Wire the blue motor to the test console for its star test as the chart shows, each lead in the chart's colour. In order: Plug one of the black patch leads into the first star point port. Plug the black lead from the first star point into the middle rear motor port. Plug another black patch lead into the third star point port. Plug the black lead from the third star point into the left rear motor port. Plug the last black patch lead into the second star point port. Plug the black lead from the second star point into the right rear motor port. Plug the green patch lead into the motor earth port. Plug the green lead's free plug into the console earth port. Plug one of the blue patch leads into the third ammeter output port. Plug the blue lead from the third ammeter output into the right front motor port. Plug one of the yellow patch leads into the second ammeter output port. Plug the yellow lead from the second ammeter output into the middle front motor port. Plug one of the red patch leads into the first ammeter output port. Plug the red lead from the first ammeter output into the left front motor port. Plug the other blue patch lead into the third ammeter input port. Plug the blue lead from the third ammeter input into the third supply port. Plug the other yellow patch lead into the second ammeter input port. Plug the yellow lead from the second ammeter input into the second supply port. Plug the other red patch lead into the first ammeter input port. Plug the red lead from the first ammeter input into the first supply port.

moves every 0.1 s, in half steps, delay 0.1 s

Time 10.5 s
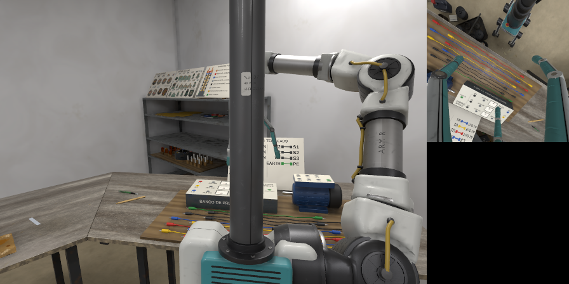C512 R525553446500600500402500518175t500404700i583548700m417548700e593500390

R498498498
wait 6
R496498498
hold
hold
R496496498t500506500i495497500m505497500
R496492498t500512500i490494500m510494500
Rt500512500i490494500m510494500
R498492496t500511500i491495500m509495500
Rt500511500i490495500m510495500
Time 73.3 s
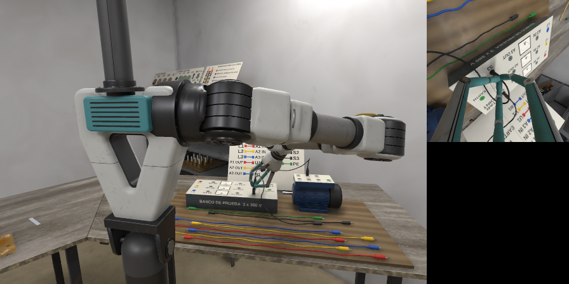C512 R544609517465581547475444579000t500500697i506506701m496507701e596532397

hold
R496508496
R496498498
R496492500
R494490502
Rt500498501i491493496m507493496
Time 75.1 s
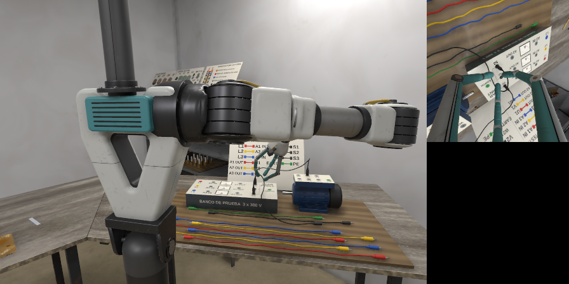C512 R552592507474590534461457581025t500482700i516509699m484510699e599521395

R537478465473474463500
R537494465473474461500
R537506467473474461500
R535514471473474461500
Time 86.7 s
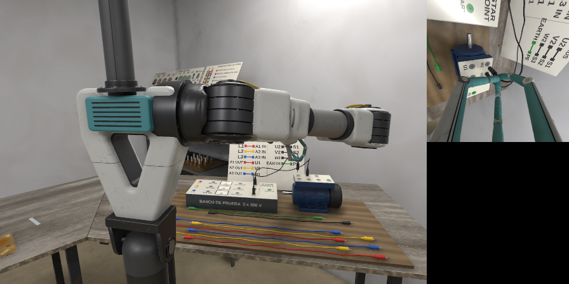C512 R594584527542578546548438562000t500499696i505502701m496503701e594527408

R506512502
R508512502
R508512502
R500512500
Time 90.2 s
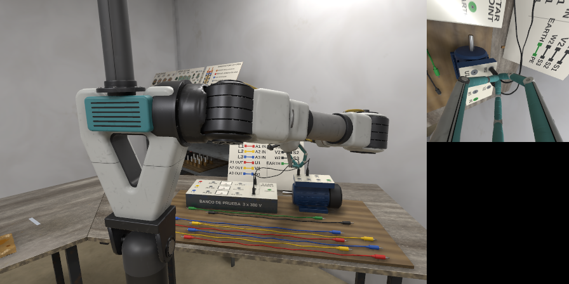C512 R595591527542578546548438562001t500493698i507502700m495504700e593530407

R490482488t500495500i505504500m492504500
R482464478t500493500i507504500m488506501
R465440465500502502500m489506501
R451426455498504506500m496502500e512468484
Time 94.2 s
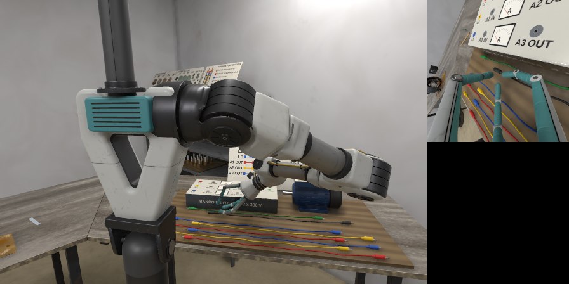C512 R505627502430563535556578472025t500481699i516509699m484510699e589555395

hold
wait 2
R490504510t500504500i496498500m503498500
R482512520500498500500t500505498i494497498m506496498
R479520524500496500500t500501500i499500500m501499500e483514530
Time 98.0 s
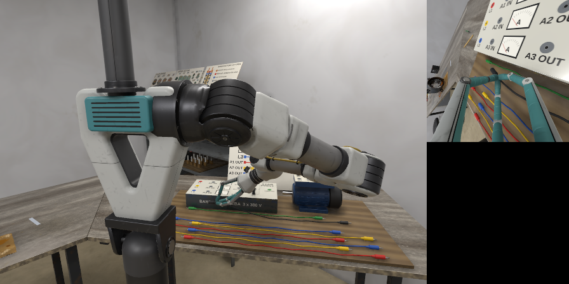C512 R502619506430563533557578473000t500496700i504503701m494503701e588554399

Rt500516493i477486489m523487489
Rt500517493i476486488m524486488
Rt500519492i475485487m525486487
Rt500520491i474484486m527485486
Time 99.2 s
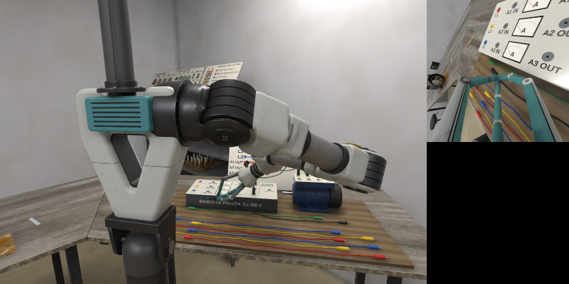C512 R504613507430565531562576481000t500497699i504504701m495503701e589551401

R537436525523464473500t500528486i463477477m537479478
R539442527523462473500t500529486i462476476m538478477
R541448525525462473500i461475475m539477476
R543452525525462473500t500530485i460475474m540477475
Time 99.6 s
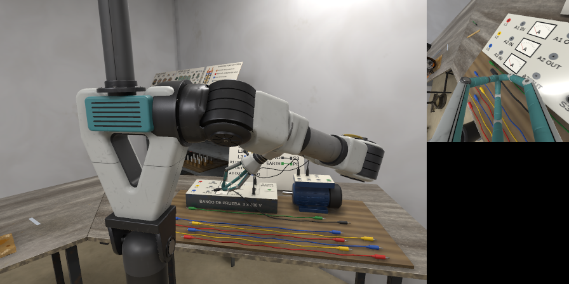C512 R511605511434570527574568504000t500498699i503504701m495503701e589546406

R543454523525462473500
R541456523523462473500
R538458521523462473500
R538460519523462473500
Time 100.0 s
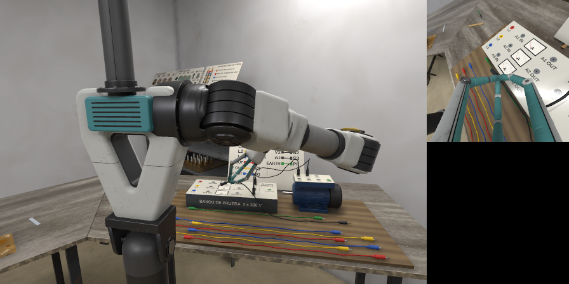C512 R518599515439576523579555528000t500498699i503504701m495503701e589542410

R538462517525462473500
R538462515525462473500
R534464513525462473500
R534464511525462473500
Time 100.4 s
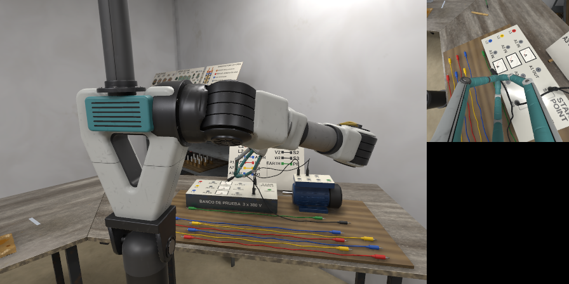C512 R525593518446581522577538551000t500498699i503504701m495503701e589539413

R532466509525462473500
R532468509525462473500
R532470507525462473500
R532470505525464471500
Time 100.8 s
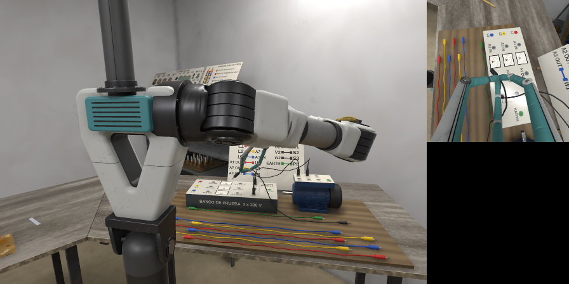C512 R531588520454586523567517572000t500498699i503504701m495503701e589536414

R530470503525464473500
R530472501523464473500e508478496
R530474501523462473500
R530476501525462473500
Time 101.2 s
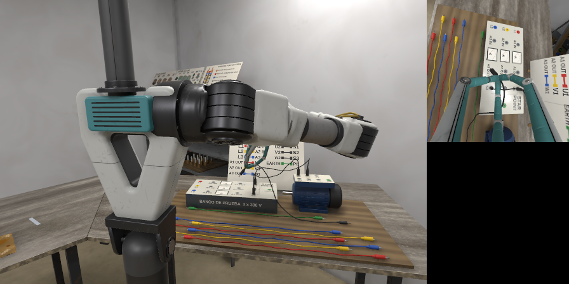C512 R537585520460588526555500584000t500498699i503504701m495503701e590533414

R530476501525462473500
R530478499525462473500
R532480499525462473500
R532484499525462473500
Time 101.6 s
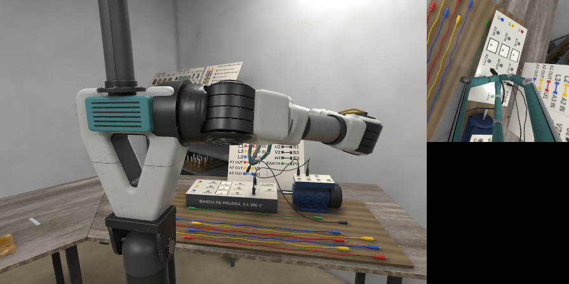C512 R542582521467589531535481592000t500498699i503504701m495503701e592531411

R532488501525462473500
R530492503523462473500
R526498509523462473500
R520508516525462473500
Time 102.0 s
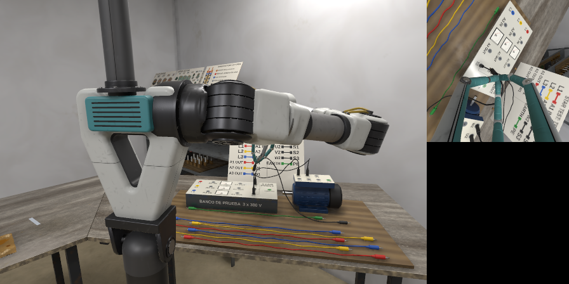C512 R548581522473589536512465593000t500498699i503504701m495503701e593530409

R510520522525462473500
R501530524525462473500
R490540522525464473500
R482546522525464473500
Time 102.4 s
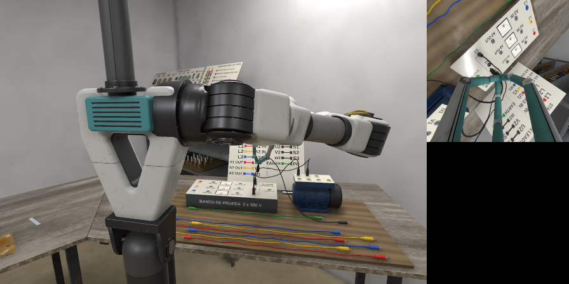C512 R550585526477587543487453587000t500498699i503504701m495503701e593532408

R478556520523468475500e496524496
R478562518518474482500
R482562518512484488500
R486554514
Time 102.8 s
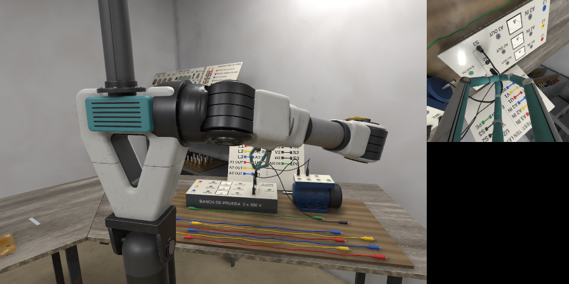C512 R547594530480585549469447579000t500498699i503504701m495503701e592536408

R490534508
hold
R496504500
hold
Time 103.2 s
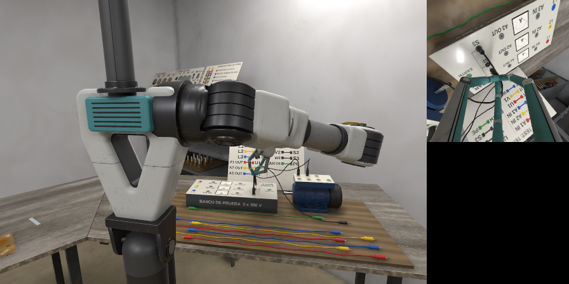C512 R546599531480584550467446578000t500498699i503504701m495503701e591539409

hold
hold
hold
R498504490
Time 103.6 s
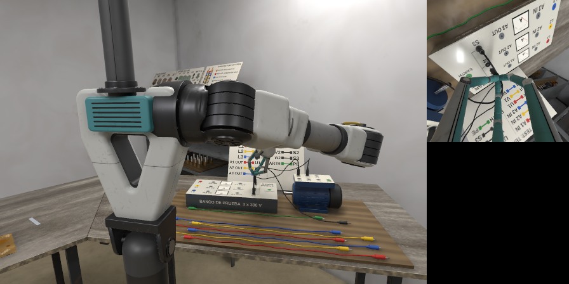C512 R546599532480584550467446578000t500498699i503504701m495503701e591539409

R500512486
R500516484
R500516490
R500514498
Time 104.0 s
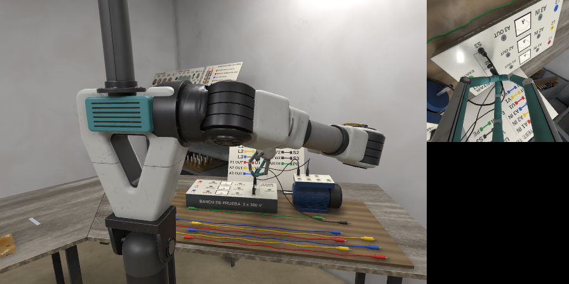C512 R547601530480584550467446578000t500498699i503504701m495503701e591539407

R498514504
R498512508
R498512508
R496512506
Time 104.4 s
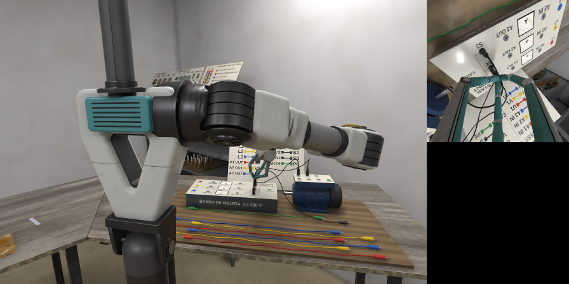C512 R547604531480584550467446578000t500498699i503504701m495503701e591540408

R494512504
R494510500
hold
R498508498498500500500
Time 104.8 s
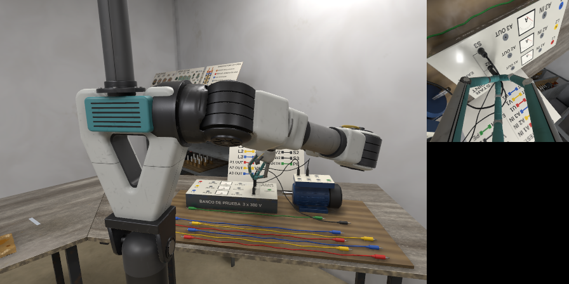C512 R546605532480584550467446577000t500499698i503505701m495504701e590541408

hold
hold
Rt500528486
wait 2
R500500496
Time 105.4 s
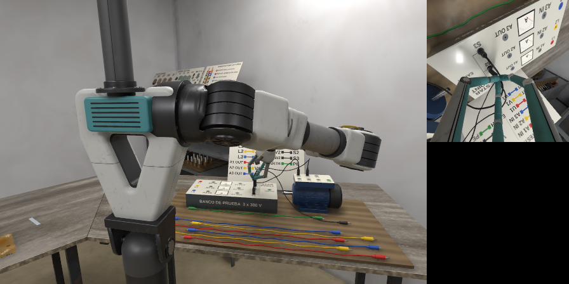C512 R546605532479584550467446577000t500499698i503505701m495504701e590541409

R500494496
R500486492
R502480490
R500474490
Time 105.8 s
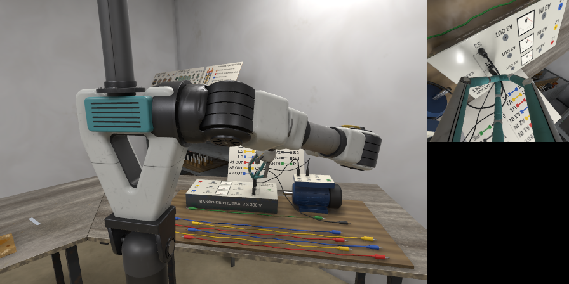C512 R547604531480585549467447578000t500499698i503504701m495503701e590541408

R500470494
R496474496
R496480498
hold
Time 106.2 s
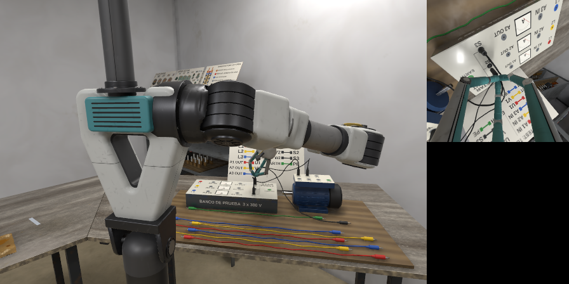C512 R547600531480585549467447578000t500499698i503504701m495503701e591539408

hold
hold
hold
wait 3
R496508498
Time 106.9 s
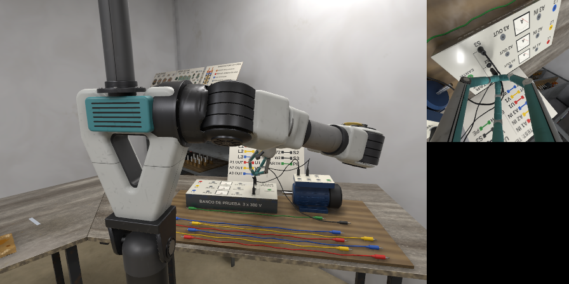C512 R547599531480585549467447578000t500499698i503504701m495503701e591539408

R494518498
R494522500
R496520504
R496516506
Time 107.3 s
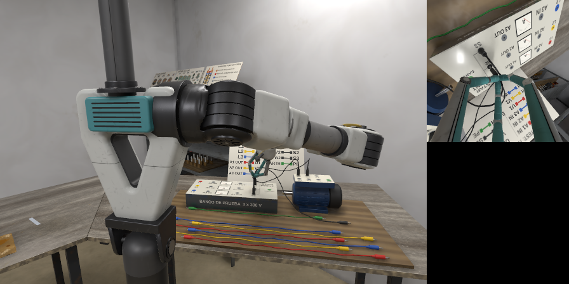C512 R547602531480585549467447578000t500499698i503504701m495503701e590540408

R496514508
R496514504
R496512502
R496508498
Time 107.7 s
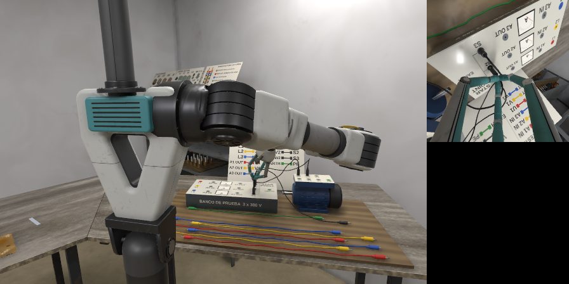C512 R546605532480585549467447578000t500499698i503505701m495503701e590541409

hold
hold
hold
hold
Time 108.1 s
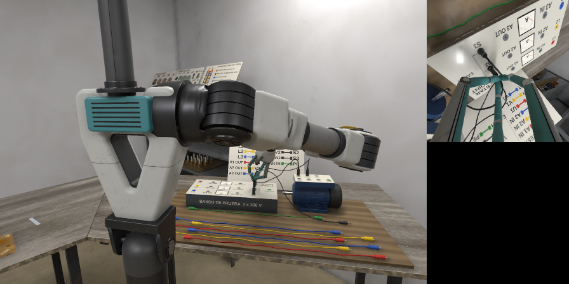C512 R546605532480584550467446578000t500499698i503505701m495504701e590542409

R500512494t500535481i452469465m548472466
R502520490t500537480i450468463m550470464
R502530490t500537479i450468462m550470463
R502534490
R500532492
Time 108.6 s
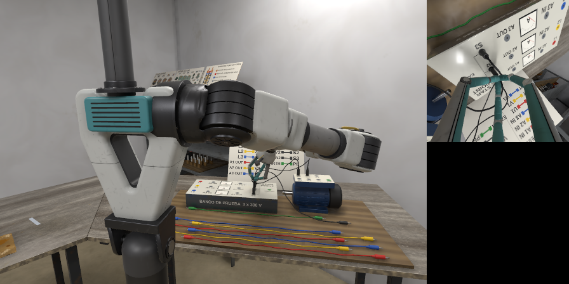C512 R547607531479584550467446577000t500501697i503505701m495504700e590543408

R500534492
hold
Rt500535481
hold
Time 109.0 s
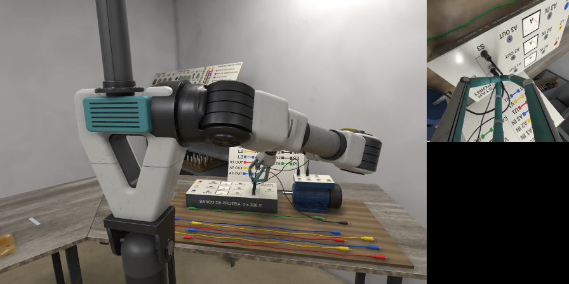C512 R547609531479584551467445577000t500501697i503506701m495505700e590543407

hold
hold
R498526494
R498528492
hold
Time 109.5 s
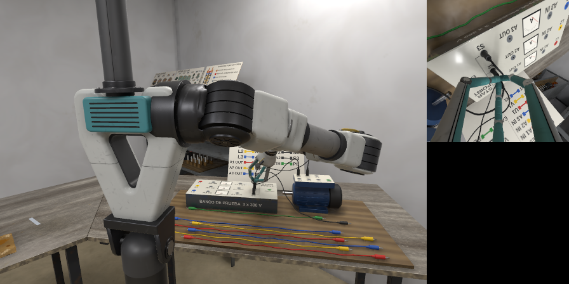C512 R547609531479583551467445577000t500502697i503506701m495505700e590544407

hold
hold
hold
hold
R498514496e500494504
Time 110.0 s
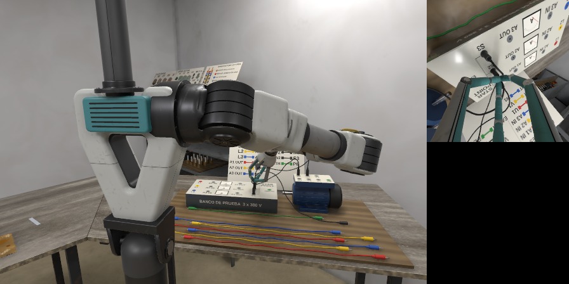C512 R547609531479583551467445577000t500502696i503507701m495505700e590544407

R496500498
R496492500
R494488500t500534481i451467463m550469464
Rt500523488i463474474m538476475
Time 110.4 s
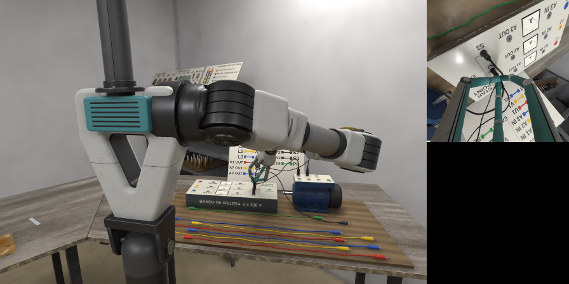C512 R547608531480584550467446578000t500501697i503506701m495505701e590542408

R496496498t500502498i488489491m514491491
Rt500487502i507500498m495502498
R496496496t500493503i503499499m499500499
R500480488t500491502i507502500m495504500
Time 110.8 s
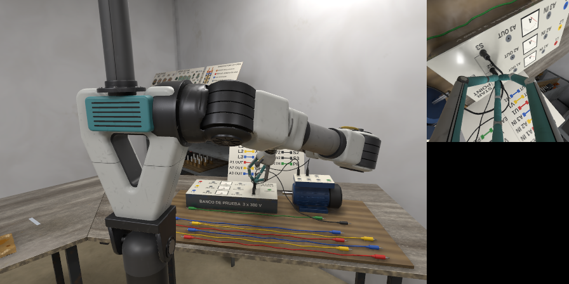C512 R547608531480585549467447578005t500491699i507505699m492504699e590542408

R506462478t500490501i511505500m491507501
R515434462498498498500i509504500m490507500
R523416447494496492500m495503500
R531408441486490484500
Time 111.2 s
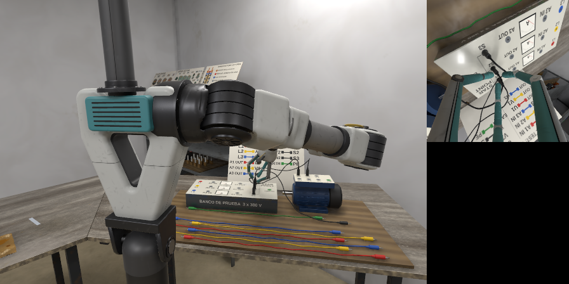C512 R549600527480585549466448578026t500482700i516509699m483511699e592538404

R539416437477484474500m501499500
R549436441471480469500i499500500m501499500
R557458443467478467500
R563480445465478465500
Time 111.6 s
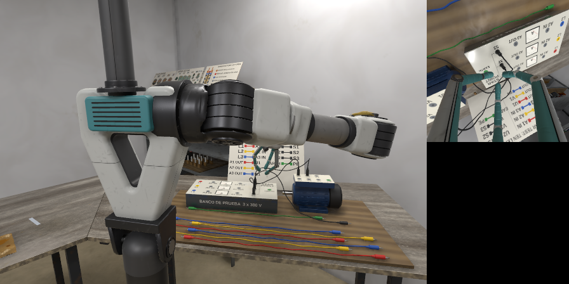C512 R557590517489593536453463580025t500481700i516509699m484510699e595530404

R565496449465478465500
R565508455467478465500e495476526
R563516459467476465500
R563520461467478465500
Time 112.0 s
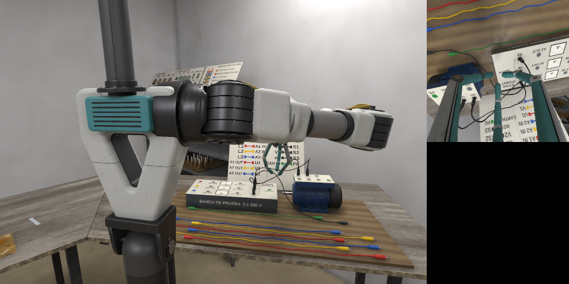C512 R568591508504598518438488578025t500481700i516509699m484509699e594526408

R563522461467478463500
R561526461467478463500
R559528463467478463500
R559530463467478465500
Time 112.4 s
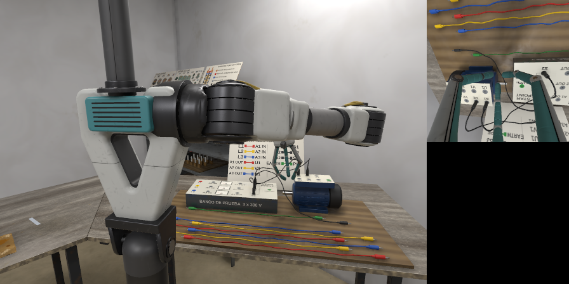C512 R580595501522598502429514569025t500481700i516509699m484509699e592526412

R557530463467478465500
R557532463467478465500
R557534461467478463500
R559538461469478463500
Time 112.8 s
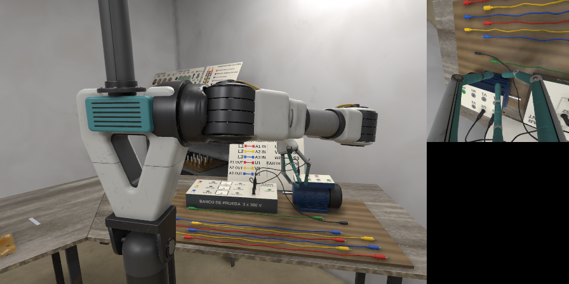C512 R591600495540591489427539556025t500481700i516509699m484509699e590527415

R557542461469476463500
R557550461467476465500
R557558461467478465500e486526514
R553570463467478465500e482530518
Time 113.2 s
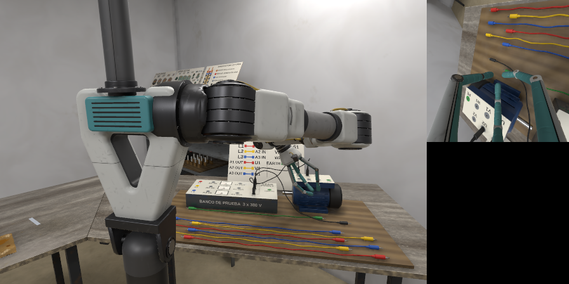C512 R601607488558579480430561538025t500481700i516509699m484509699e589531417

R549578467469478465500
R543584471475482473500
R536584477484486480500
R526572483
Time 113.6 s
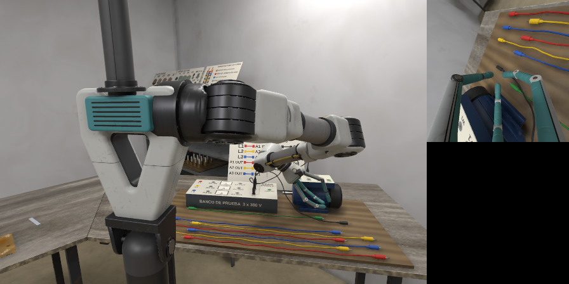C512 R610619483572565476438576521025t500481700i516509699m484509699e585537420

R516558488
R508536494
hold
hold
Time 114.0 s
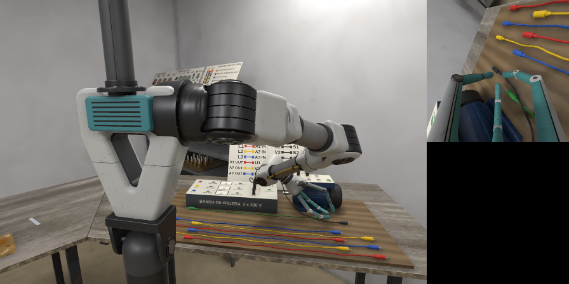C512 R613627482574563477440577519025t500481700i516509699m484509699e584540420

hold
hold
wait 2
R512502490500496500500t500504500i497498500m504498500
R524510483500490498500t500506498i494496498m506496498
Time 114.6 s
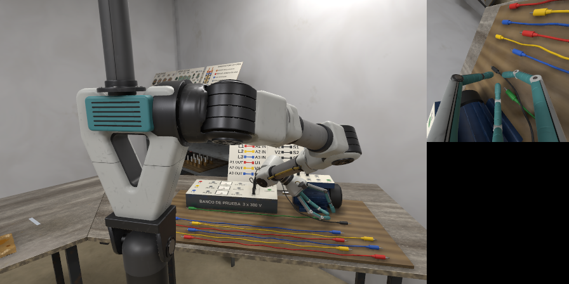C512 R613627482574563477439577519023t500482700i515509699m485509699e584540420

R532518479500486498500t500502500i499499500m501499500
R526524483500486500500t500503499i497498499m503498499
R516524490500490500500t500510497i488494496m512493496
R506524496t500502500i498499500m502499500
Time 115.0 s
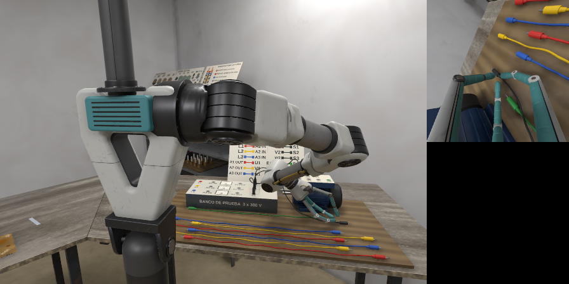C512 R618631480576563482439578514001t500492697i505503696m494503696e586541416

R500522498t500496502i505503502m496503502
R498520498i507504503
hold
R498506498
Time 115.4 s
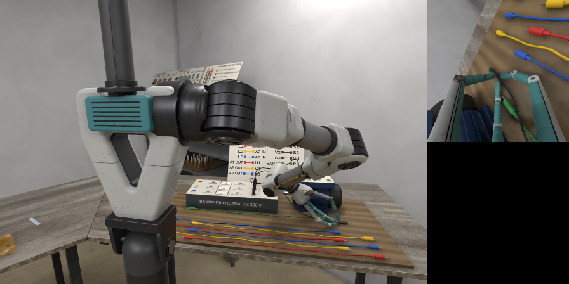C512 R618634480576563483439578514013t500486700i511505699m489505698e586542416

Rm498502501
Rt500503500i498501501m501501501
Rt500505500i496500501m503500501
Rt500505500
